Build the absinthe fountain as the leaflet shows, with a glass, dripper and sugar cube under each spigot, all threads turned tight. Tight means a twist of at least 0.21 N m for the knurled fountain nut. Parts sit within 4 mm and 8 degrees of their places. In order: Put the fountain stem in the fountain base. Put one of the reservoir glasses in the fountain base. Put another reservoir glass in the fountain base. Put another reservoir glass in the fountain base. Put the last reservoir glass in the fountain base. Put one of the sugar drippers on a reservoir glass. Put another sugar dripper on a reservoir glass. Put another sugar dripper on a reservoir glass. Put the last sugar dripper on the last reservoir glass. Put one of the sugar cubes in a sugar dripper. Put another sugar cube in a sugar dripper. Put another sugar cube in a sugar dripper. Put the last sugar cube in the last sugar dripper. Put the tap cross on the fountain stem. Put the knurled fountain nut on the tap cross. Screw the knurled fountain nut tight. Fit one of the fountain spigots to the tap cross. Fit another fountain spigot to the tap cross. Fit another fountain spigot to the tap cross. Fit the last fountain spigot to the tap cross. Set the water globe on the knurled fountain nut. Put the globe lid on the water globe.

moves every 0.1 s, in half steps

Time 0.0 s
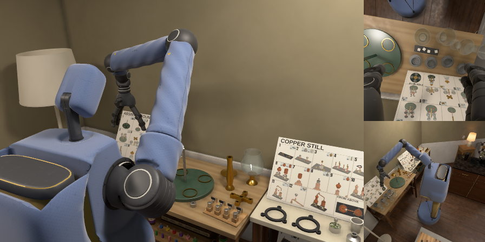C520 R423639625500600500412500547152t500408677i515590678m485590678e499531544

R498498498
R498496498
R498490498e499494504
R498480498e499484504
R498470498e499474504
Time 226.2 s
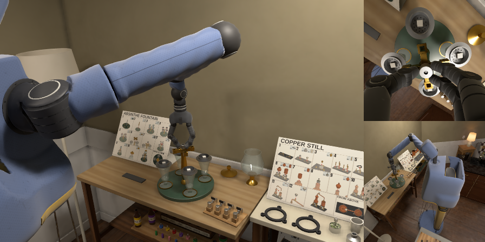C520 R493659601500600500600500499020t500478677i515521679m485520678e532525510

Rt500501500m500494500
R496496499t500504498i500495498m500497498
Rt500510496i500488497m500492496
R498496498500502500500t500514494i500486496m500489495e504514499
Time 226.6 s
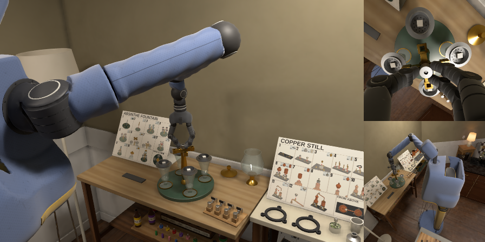C520 R493658601500600500600500499017t500480677i515521678m485518678e532524510

R496496501500526500500e510530496
R496496501500554500500
R498496500500576500500t500514495m500489496
R498496500500592498500t500516493i500486495m500488495
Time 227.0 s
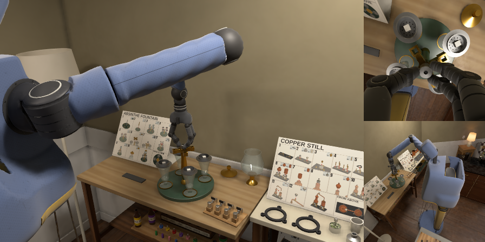C520 R493659601500600500590500456016t500480676i515520678m485517678e533530509

R498496500500596498500t500518493i500485495m500487495e504522501
R500496502500592500500t500519492i500484495m500487495e500506502
R500496500500590500500
R500496500500592500500
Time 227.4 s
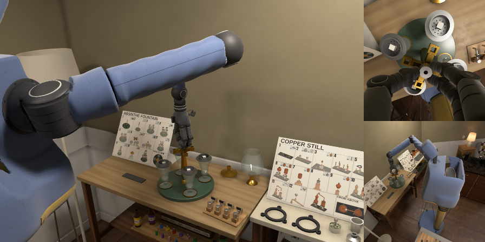C520 R493659602500600500541500409015t500480676i515519678m485516677e534532509

R502496500500596498500e506520497
R502496498500598498500
R502496498500600498500
R501496496502602500500e507522493
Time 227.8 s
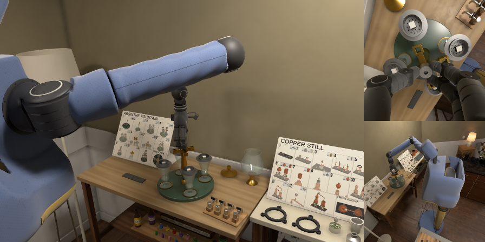C520 R493659602500600500479500402015t500480676i515519678m485516677e535537509

R501496496502602500500
R501496494500600500500
R501496494500600500500e504520497
R501496494500600498500
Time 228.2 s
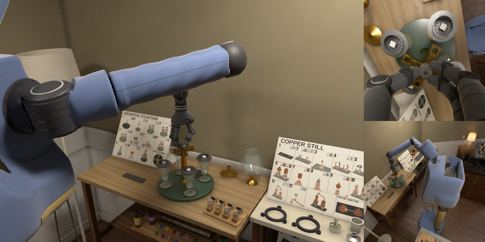C520 R494659602500600500413500450015t500480676i515519678m485516677e537540507

R499496492500596498500
R499496492500596500500e505522495
R499496492500596500500e503514495
R498496490500596500500
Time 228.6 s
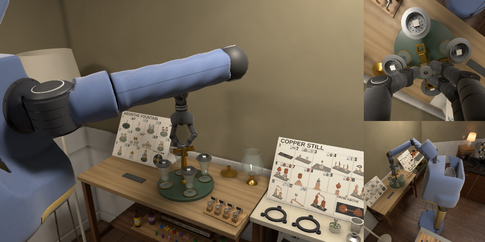C520 R494659602500600500401500510015t500480676i515519678m485517677e537543506

R496496490500596500500
R494496491498596500500
R495496493498596498500e501516504
R493496493500596498500e500512502
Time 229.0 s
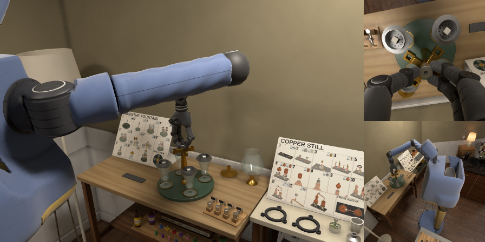C520 R494659601500600500438500579015t500481676i515520679m485517678e538547505

R493496493500596498500e502516500
R493496493500596500500e502516498
R493496495500594500500e500512500
R493496497500596500500
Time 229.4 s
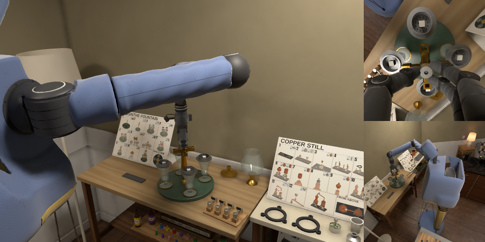C520 R494659601500600500504500600015t500481676i515519679m485517678e539549504

R491496497500592500500e497486505
R492496499500584500500e490448514
R494496499500554500500e490450512
R498496498500522500500m500483494
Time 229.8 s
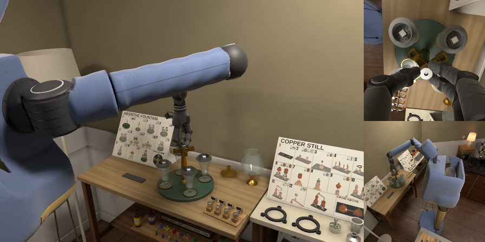C520 R493659601500600500551500586014t500481676i515517678m485520678e537542506

R499496496500506500500i500489494
hold
hold
Rt500515494i500490496m500484494
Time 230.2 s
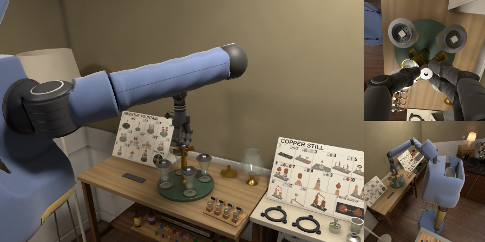C520 R493659601500600500552500586014t500481676i515517677m485520678e537542506

Rt500506498i500496499m500493498e498496502
Rt500499500i500501500m500501500e497490505
Rt500498500i500502500m500502500
Rt500497500i500503500m500503500
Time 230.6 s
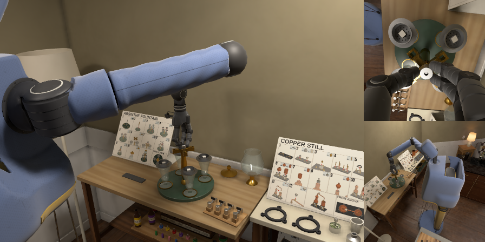C520 R493659601500600500552500586019t500479676i515519678m485522679e537540507

Rt500496500i500503500m500503500
Rt500494500i500506500m500504500
Ri500506499
Ri500506499m500501499
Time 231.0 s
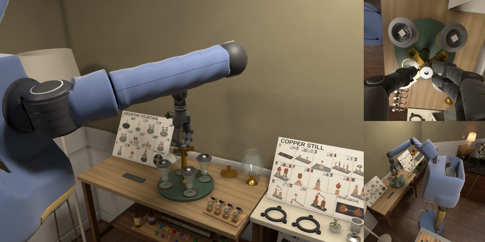C520 R493659600500600500552500585029t500474676i515525678m485526679e537540506

Ri500503500
R496496499500498500500i500500501
R498496498500480500500e495482505
R498496498500456500500
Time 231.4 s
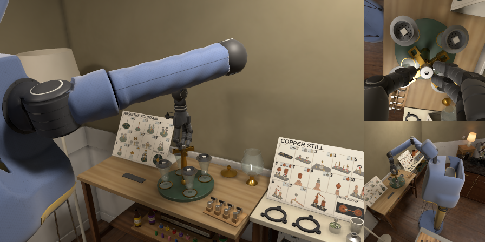C520 R493659601500600500543500590030t500473676i515526678m485526678e536538507

R498496498500430500500e495484505
R500498498500414500500
R500496500500406500500e495484505
R500498498500404500500
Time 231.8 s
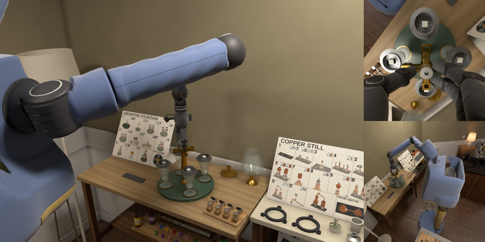C520 R494659600500600500481500598030t500473676i515526678m485526678e535534507

R498496500500412500500e495484505
R498496498500420500500
R498496498500446500500e500508502
R498498498500478500500
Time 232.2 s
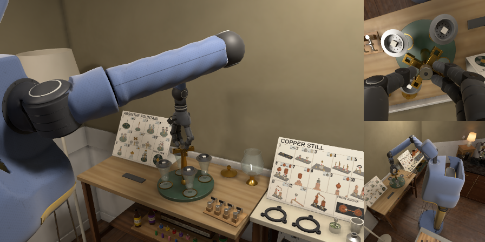C520 R494659601500600500437500578030t500473676i515526678m485526678e535532508

hold
hold
Ri500499499
Rt500504500i500494499m500496500
Ri500495500
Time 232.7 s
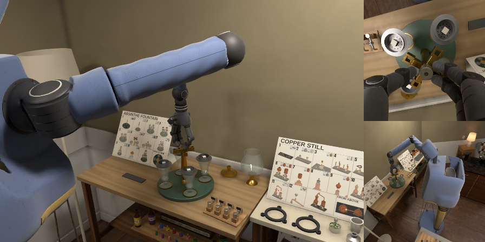C520 R494659601500600500437500577029t500474676i515525678m485525678e535533508

R498496498t500504500m500496500
Rt500504500i500496500m500496500
Rt500504500i500495500m500501500
Rt500504500i500495500m500501500
Rt500501500i500499500m500499500
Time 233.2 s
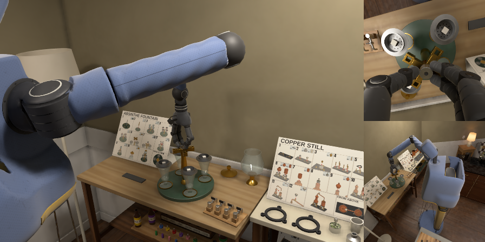C520 R494659601500600500437500577020t500479676i515520678m485523678e535533508

Rt500507497i500494497m500492498
Rt500512495i500490496m500488497
Rt500510496i500491496m500491497
R496496499500514500500t500511496i500490497m500490497
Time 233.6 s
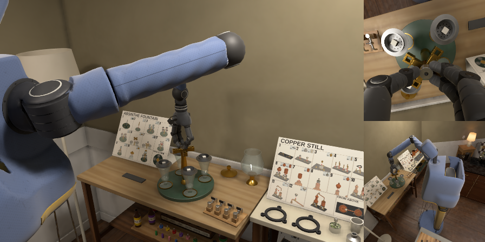C520 R494659601500600500438500578017t500480676i515519678m485521678e535533508

R496496499500538500500m500491497
R496496499500564500500t500512496i500490497m500490497
R496496499500586498500e504518499
R498496498500598498500t500514495i500491497m500487496
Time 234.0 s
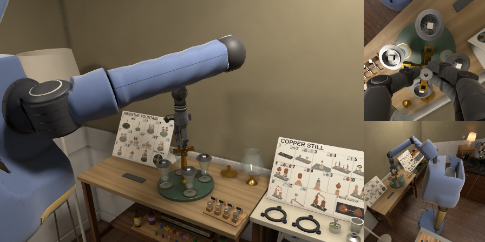C520 R493659600500600500483500599015t500481676i515514677m485523679e536536507

R498496500500602498500t500516493i500492496m500484494e504520499
R502496500500594500500t500516493i500493497m500481493
R502496500500582500500e504516497
R504496497500556498500t500517492m500478492
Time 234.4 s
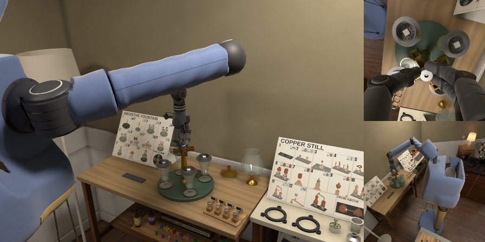C520 R492659601500600500545500589011t500482675i515509675m485524679e536539507

R506496497500528498500t500517493i500498499
hold
R507494495i500501500m500477492
Rt500516493m500478492
Rt500508497m500489497
Rt500499500i500500499m500499500
Rt500498500i500502500m500501500
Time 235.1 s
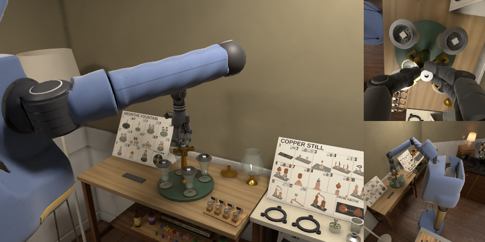C520 R492659601500600500550500587013t500481676i515508675m485525679e536540507

Rt500497500i500503500m500502500
Rt500497499i500505500m500503499
Rt500494500i500514501m500505499
Ri500519503
